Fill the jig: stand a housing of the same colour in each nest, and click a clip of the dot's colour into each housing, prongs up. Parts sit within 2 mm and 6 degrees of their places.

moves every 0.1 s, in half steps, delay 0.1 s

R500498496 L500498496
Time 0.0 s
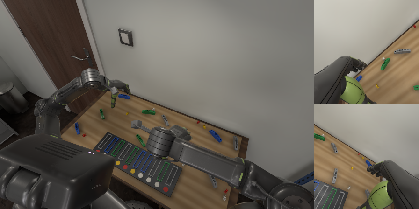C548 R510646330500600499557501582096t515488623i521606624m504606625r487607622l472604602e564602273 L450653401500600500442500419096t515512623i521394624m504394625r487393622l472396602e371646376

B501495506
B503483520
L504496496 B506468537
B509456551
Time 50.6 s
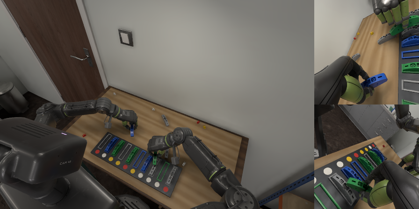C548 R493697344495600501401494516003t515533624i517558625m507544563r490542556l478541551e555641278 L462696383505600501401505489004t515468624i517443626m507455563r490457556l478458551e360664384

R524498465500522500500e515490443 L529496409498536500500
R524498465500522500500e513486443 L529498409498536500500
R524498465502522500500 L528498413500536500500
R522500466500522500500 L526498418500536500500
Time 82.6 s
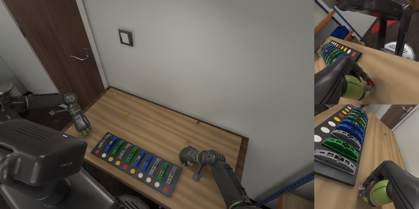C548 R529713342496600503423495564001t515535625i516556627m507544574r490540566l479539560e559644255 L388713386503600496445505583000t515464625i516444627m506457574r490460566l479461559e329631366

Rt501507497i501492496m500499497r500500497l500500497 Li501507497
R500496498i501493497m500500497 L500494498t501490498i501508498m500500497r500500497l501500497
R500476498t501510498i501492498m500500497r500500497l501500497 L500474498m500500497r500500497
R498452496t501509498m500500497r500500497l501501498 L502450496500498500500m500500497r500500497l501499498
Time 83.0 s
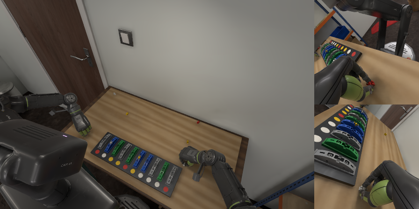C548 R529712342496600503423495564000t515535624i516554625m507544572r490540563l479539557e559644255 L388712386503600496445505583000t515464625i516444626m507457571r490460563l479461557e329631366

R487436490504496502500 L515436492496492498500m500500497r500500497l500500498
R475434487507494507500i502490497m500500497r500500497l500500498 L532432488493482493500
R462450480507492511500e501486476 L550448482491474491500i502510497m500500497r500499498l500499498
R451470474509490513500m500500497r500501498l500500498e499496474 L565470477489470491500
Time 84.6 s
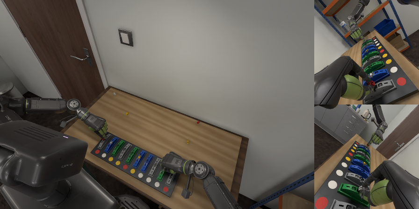C548 R503700330472594517418467547000t515535625i517554626m507545565r490542558l478541553e558645243 L422700375528595484415533541000t515464625i517445626m506456565r490458558l478459552e328631366

R500500500 L500498498500498500500
R500504500500506504500 L500504500500490496500
R498506502499510508500t503508498i501491497 L498508500499484494500t502491497i501509497r500499499
R498506500499508506500 L498508498498488496500
R500506498 L500506498500496498500
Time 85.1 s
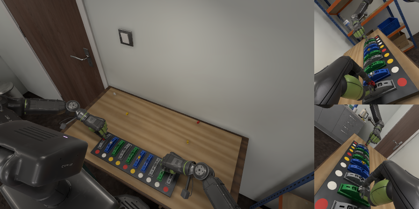C548 R502701330470594518421465550000t515535625i517554626m507545565r490542558l478541553e558646242 L422701375532594485413535535000t515464625i517445626m506456565r490458558l478459552e328629365

L498504500
R502502498 L496502502
R504500496500500498500t500509497i501492497 L496500502502500502500
R502500496498500496500 L498498500504500504500
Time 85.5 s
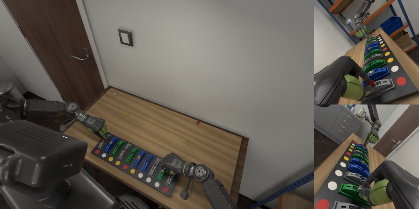C548 R503702330469593518422464551000t516535625i516554626m507545565r490542558l478541553e558647242 L422702375533593486413536533000t516464625i516445626m506456565r490458557l478459552e328629365

R498500498495500491500 L500500496505500509500
R496500502494500485500 L502500496506500515500
R494500503492500483500 L506500497510500519500
R494502503490500481500 L509502495510500519500
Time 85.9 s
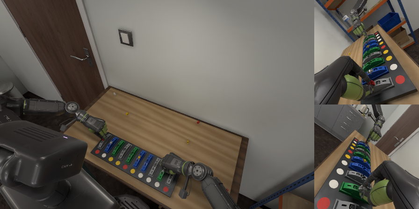C548 R503703330476596515420471552000t516536624i516555626m507545565r490542558l478541553e558645244 L421703375526596489410528534000t516464625i516445626m506456565r490458557l478459552e328629365

R492502503492500483500 L509500495508500515500
R494502501493500487500 L504500496507500513500
R496504500 L502498498505500507500
R500504500498500498500 L502498498
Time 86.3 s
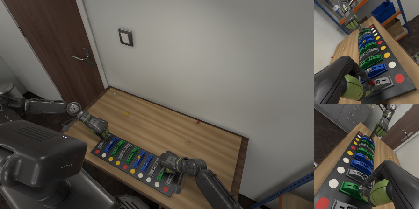C548 R502703331488599509417485554000t516535624i516554626m507545565r490542558l478541553e559641249 L422703375514599496408515536000t516464625i516445626m506456565r490458557l478459552e329631366

hold
hold
R500496498
R500490498e500488502
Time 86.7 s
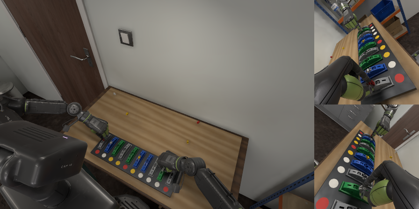C548 R502703331489599509417486554000t516535624i516554626m507545565r490542558l478541553e559641250 L422703375514599497408514536000t516464625i516445626m506456565r490458557l478459552e329631366

R500488500e500488504
R500486500
R500490498
hold
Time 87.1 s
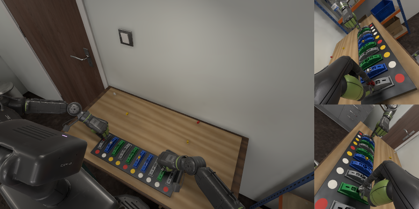C548 R502701331489599508417486554000t516535624i516554626m507545565r490542558l478541553e559639250 L423703375514599497408514536000t516464625i516445626m506456565r490458557l478459552e329630367

hold
hold
R504500496505496509500
R507502495510492515500
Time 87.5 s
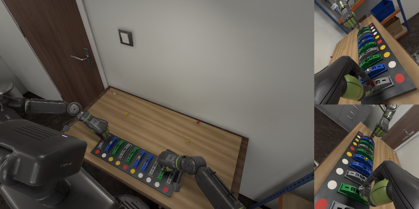C548 R502700331488599509417485554000t516535624i516554626m507545565r490542558l478541553e559639249 L423703375514599497408514536000t516464625i516445626m506456565r490458557l478459552e329630367

R507502493514492518500
R507502493512492517500
R505506494507494511500
R502508498
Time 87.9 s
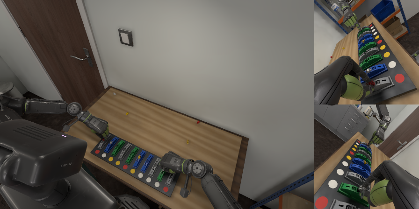C548 R503701330475595516417470547000t516535624i516554626m507545565r490542558l478541553e558644244 L423703375514599497408514536000t516464625i516445626m506456565r490458557l478459552e329630367

R500506500
R500506500
R500504498
R502502496
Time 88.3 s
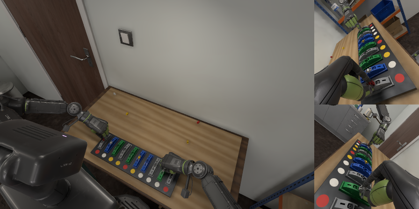C548 R503702330474595516417469546000t516535624i516554626m507545565r490542558l478541553e558645244 L422703375514599497408514536000t516464625i516445626m506456565r490458557l478459552e329630367

R504500496500500498500
R502500498498500496500
R498500498495500491500
R496500500491500487500 Lt500491497
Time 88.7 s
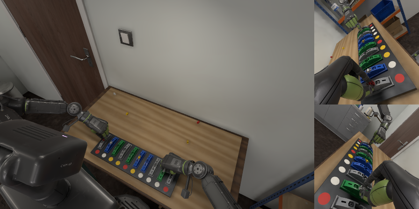C548 R503703330476596515416472546000t515535624i516554626m507545565r490542558l478541553e558645244 L423703375514599497408514536000t516464625i516445626m506456565r490458557l478459552e329630367

R494500503492500483500
R492500503490500481500
R492500503492500483500
R494500501493500487500
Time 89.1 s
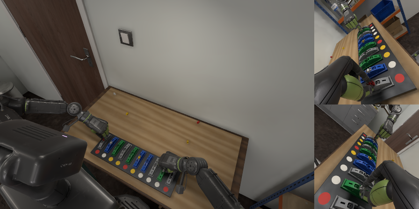C548 R502704330489599509413486548000t515535624i516554626m507545565r490542558l478541553e559642249 L423703375514599497408514536000t515464625i516445626m506456565r490458557l478459552e329630367

Re500488516
R500498498498500498500
hold
hold
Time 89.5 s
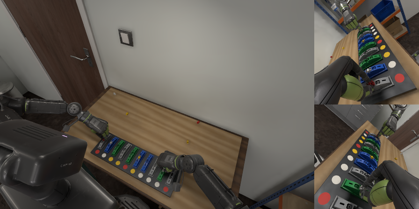C548 R502704330494600506413492548000t515535624i516554626m507545565r490542558l478541553e559639253 L423703375514599497408514536000t515464625i516445626m506456565r490458557l478459552e329630367

Rt501507498i501494498 Lt500493498i501507498
Rt500502499i500498499 Lt500498499i500502499
R500498500t500499500i500501500 Lt500501500i500499500
Rt500497500i500503500 Lt500503500i500497500
Rt500495500i499505500 Lt500505500i499495500
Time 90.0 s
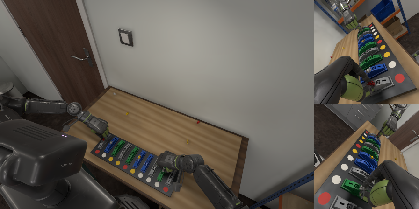C548 R502704330494600506413492548001t515534624i516555626m507545565r490542558l478541553e559639253 L423703375514599497408514536001t515465625i516444626m506456565r490458557l478459552e329630367

R500498498t500492500i499510499m500498503r500500502l500499502 Lt500508500i499490499m500501503r500501504l500501502
Rt500497500i499507500m500499505l501498503 Lt500505499i499493499m500502504l501503503
Rm500501504r500498506l501499505 Lt500501500i500496500m500502505l501503504
Rt500502500m500501504r500499505 Lm500500506r500500502l501502503
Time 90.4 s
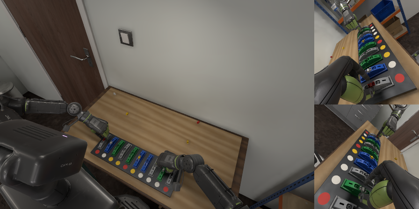C548 R502704330494600506413492548011t515528624i515564625m507543568r490542559l478540554e559639253 L423703375514599497408514536011t515472625i515436625m506457567r490459560l478460554e329630367

Rr500499505l500500503 Lt500498500i500501500r500500502l500500502
L500496500m500499504r500500502l500500502
R500496498m499500502l500500502 L500494500r500500502
R500492498l500500501 L500492498r500500502l500500502
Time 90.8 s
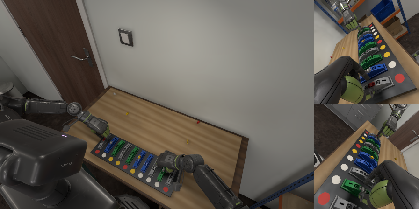C548 R502704330494600506413492548010t515529624i515565626m507544572r491540565l479539559e559639253 L423703375514599496408514536009t515471624i515436626m507457573r490459563l479462557e329630367

R502480498m500500502 L502480500r500500502
R509470495500502500500 L504470504500500502500l500499501
R529468489500506500500m500499501 L510468519500502502500r500501501
R550472482500508500500 L516472534500504502500r500501501
